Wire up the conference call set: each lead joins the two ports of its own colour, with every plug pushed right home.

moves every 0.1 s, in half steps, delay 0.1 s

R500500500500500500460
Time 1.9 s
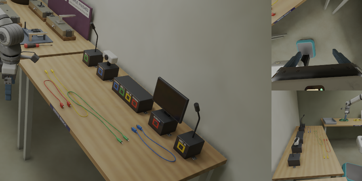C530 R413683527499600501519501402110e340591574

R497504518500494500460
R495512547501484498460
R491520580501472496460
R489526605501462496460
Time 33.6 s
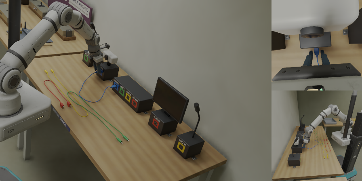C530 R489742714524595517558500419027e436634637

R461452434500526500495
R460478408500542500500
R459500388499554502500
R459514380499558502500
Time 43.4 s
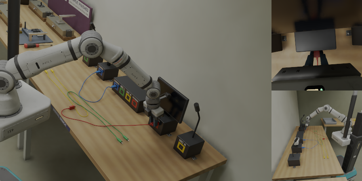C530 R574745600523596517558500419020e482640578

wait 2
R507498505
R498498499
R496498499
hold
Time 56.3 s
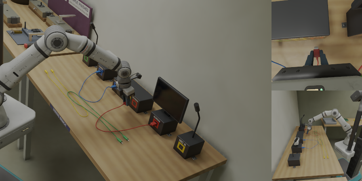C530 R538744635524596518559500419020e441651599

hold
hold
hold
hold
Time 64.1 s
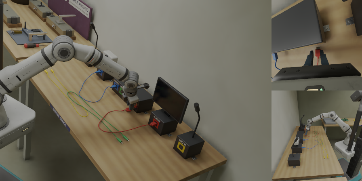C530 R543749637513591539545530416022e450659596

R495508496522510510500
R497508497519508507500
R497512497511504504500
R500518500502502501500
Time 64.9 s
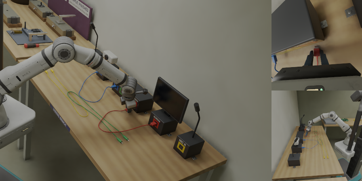C530 R541753637515591539538531413022e451659595

R498508506459500483500
R498506506462500482500
R499506504476500489500
R499508502491500496490
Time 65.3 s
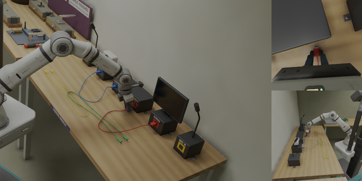C530 R541755638526595514541502409021e446657602

R501508498498500499490
R501508498500500500490
hold
hold
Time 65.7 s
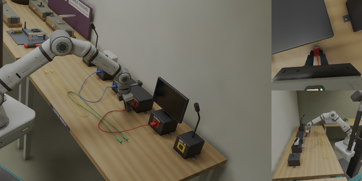C530 R541755638528595512541500409020e446656604

R499490497
R496474494500496500500
R496464492501486496500
R497468490505478493500
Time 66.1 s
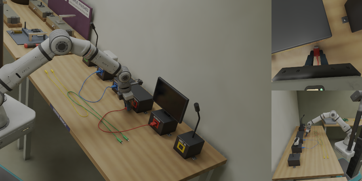C530 R540752637528595513543500410020e445655603

R498474493505474493500
R500476496505476493500
R504482500502486494500
R509490504501494498500
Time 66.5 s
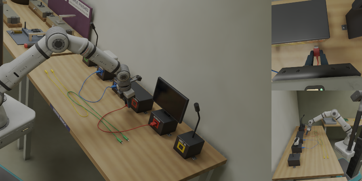C530 R540746636530593521557500418020e442651600

R508496507
R503498503
hold
hold
hold
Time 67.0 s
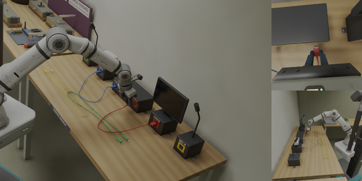C530 R541745637530593521559500419020e442652600

R507500505
R512500509
R515500510
R515500510
R517500513
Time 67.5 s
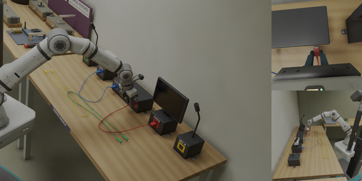C530 R543745638529593521559500419020e444653600

R518500513
R522500517
R522500517
R523502517
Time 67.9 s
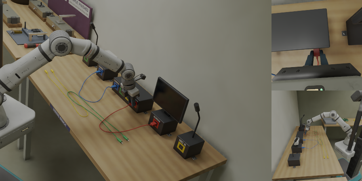C530 R545745639528594520558500419020e446656602

hold
hold
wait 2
R517502513
R510502508
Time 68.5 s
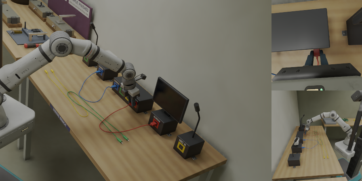C530 R545745639527594520558500419020e447657602

R505502504
R500502500
R498500499
hold
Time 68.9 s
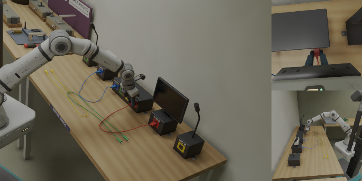C530 R545745639529593521558500419020e445655601

hold
R498500499500500500511
hold
hold
hold
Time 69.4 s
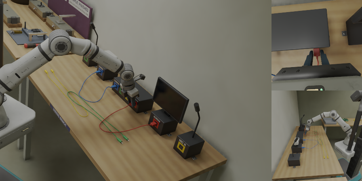C530 R545745639529593521558500419029e445655601

hold
hold
R488472491
R479446477500504500494
R476440450500520500500
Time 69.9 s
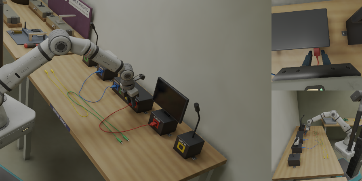C530 R544744638529593521558500419031e444653600

R481460427499540502500
R490486407499558504500
R498506397499568504500
R503518394500572504500
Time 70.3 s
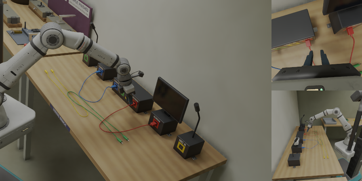C530 R540735624533593513535500406025e436645595

R501520394500574504500
R499516395500574504500
R498518397500574504500
R498518397500574504500
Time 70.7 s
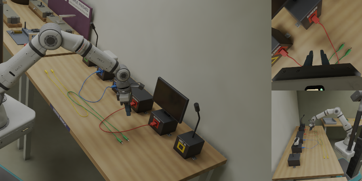C530 R540738602532595495483501401025e437645590

R499518399501572503500
R499514412501562503500
R498512431501550503500
R497508456500532500500
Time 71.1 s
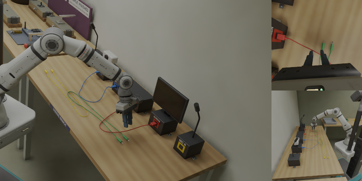C530 R540742581524595481437500422025e441648585

R499504474500518500500
R498500489500508500500
hold
hold
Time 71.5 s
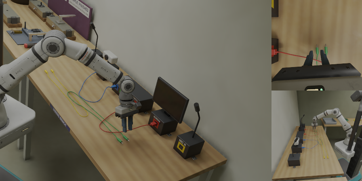C530 R539743574520596478425500434025e442649583

hold
hold
R499526502
R497552501500498500500
R499556502
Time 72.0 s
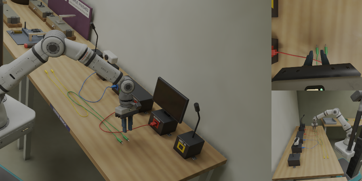C530 R539745574520596478425500434025e443649583

R500540500
R500524500
R500514500
hold
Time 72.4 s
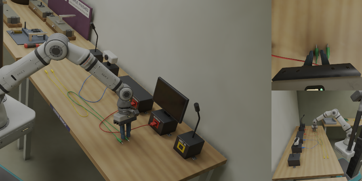C530 R539754574520596478426500433025e446652583

hold
R500500500500500500475
hold
hold
hold
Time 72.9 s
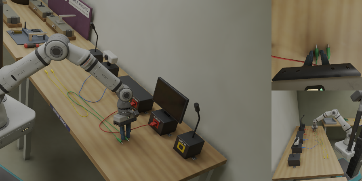C530 R539755574520596478426500433023e446652583

hold
hold
hold
hold
R495470509
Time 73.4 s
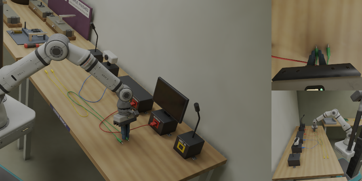C530 R539755574520596478426500433011e446652583

R493440519500498500500
R486422537500490500500
R482426555500480500500
R473448584500460500500
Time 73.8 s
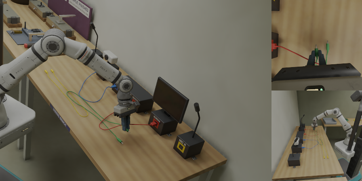C530 R537743580521596479429500430011e441648584

R466472607500442500500
R463492621499432502500
R461500622499430502500
R460502624500428500500
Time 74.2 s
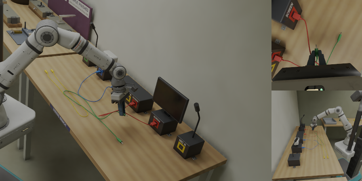C530 R530738603527596489464500407011e432642590

R458500623500428500500
R457500625500428500500
R458502623502428501500
R458500623502428501500
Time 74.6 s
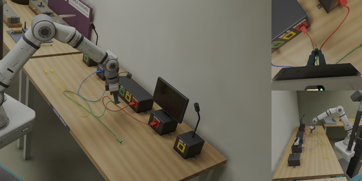C530 R522738629529595504516499401011e427639597

R461502620500432500500
R480514604500448500500
R503526582500470500500
R520534561502486501500
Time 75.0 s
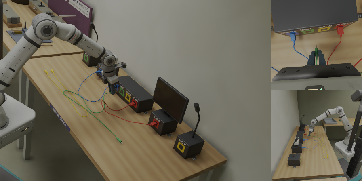C530 R516740652525596516556499417011e426641604

R523530547
R521518529500500500500
R518506515
R511500506
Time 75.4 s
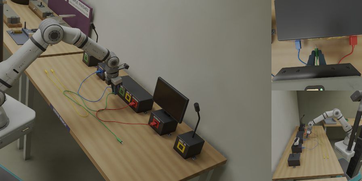C530 R521745661524596517559500419011e432647610

hold
hold
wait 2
R505498504
R512498509
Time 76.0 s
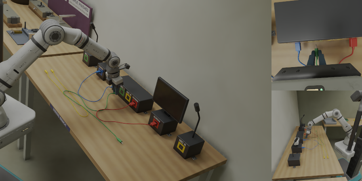C530 R521745661524596517559500419011e433648611

R515500510
R514500509
R512500509
R515498512
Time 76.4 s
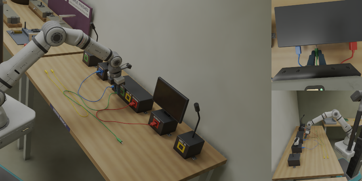C530 R524745663524596517559500419011e435650612

R517498513
R517498513
R520498514
R522498517
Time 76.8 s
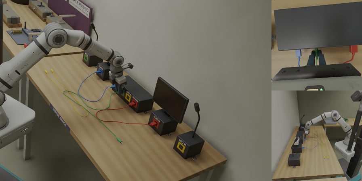C530 R526745664523596516559500419011e437653614

R518498513
R518498513504500495500
hold
hold
hold
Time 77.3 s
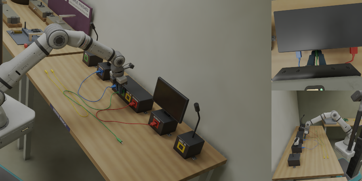C530 R526745665522596516559500419011e438654614

R509498505
R500498500
R498498499
hold
hold
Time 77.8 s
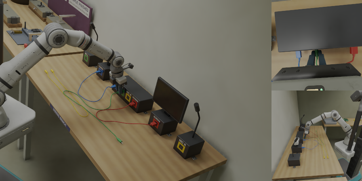C530 R526746665524596517559500419011e437652613

R498498499500500500514
hold
hold
hold
hold
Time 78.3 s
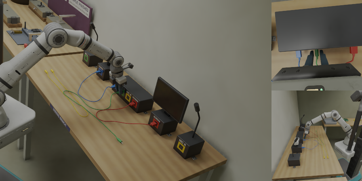C530 R526745665524596517559500419025e437652613

hold
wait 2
R489470489
R478444474500502500500
R479438443500516500500
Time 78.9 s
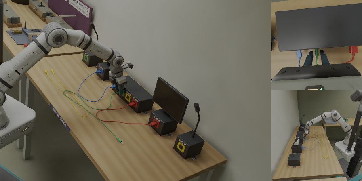C530 R526744664524596517559500419025e436651613

R488458412500532500500
R504484386500548500500
R512504370500558500500
R519516364500560500500
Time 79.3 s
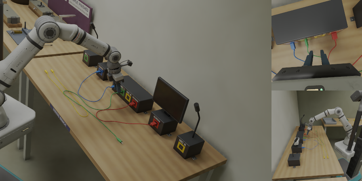C530 R523734647527595512540500408025e428642604

R520516362500560500500
R517514363500562500500
R517514363500562500500
R517516363499562502500
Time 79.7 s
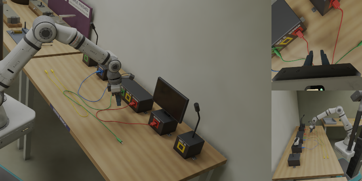C530 R527737619530595500497501400025e428640595

R515516363499562502500
R515516363500562500500
R514514366498560499500
R514512383498552499500
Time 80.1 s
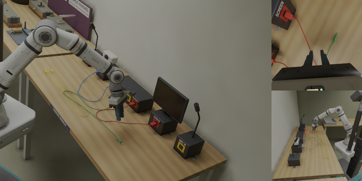C530 R530741590526596487453501412025e432641587

R511510408498540499500
R506506438500528500500
R503502465500516500500
R501502485
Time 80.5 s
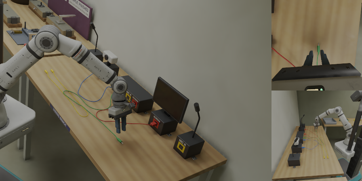C530 R532743569521596479428500430025e436644580

R500500496498502499500
hold
hold
hold
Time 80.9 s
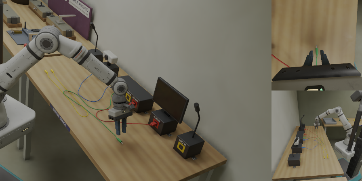C530 R532743567520595478426500433025e437644580

R499526502
R499552504500502500500
R499558502
R499542502
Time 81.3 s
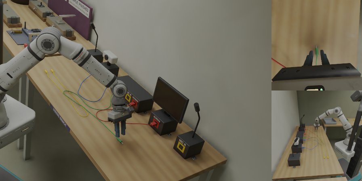C530 R532749568520595478426500433025e439646580

R498524499
R500514500
hold
hold
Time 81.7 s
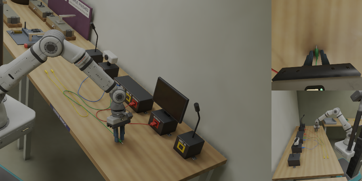C530 R531755568520595478425500433025e441648580

R500500500500500500475
hold
hold
hold
hold
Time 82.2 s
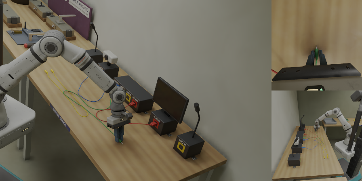C530 R531755568520595478425500433012e441648580

hold
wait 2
R497472507
R491442518
R482422536500496500500
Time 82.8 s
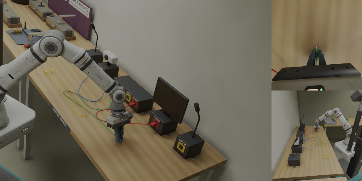C530 R531754568520595478425500433011e440647580

R476424553500492500500
R468448580499482502500
R457472603499474502500
R450492616502470501500
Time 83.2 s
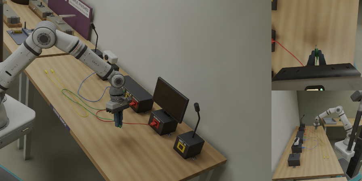C530 R527739579521595479430500428011e431640584

R449498620502468501500
R449502620502466501500
R448502622500466500500
R449500620500466500500
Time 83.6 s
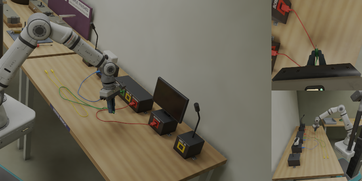C530 R516738604525595485449500414011e422636592

R449500620502468501500
R449502620502468501500
R448500622502466501500
R448500622500466500500
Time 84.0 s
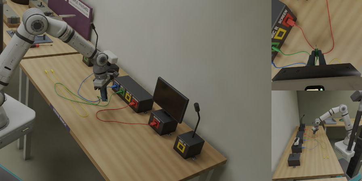C530 R506738630529595491470500404011e416634599

R448500622500468500500
R448500622502468501500
R449500620502466501500
R449500620502466501500
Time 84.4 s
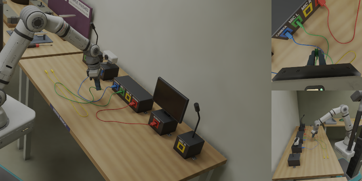C530 R495738656530595498494500400011e413635607

R448500622500466500500
R448500622500468500500
R447502619501468503500
R447500619502466501500
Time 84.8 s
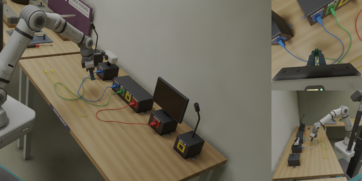C530 R484738681530595505519499402011e411638617

R448500622502466501500
R446500621500468500500
R449500618500468500500
R455500603502472501500
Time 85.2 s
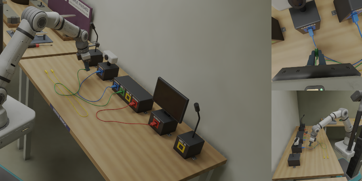C530 R473738707527596512542499409011e409644629

R463500582502476501500
R475500555502484501500
R486498533500490500500
R494498515
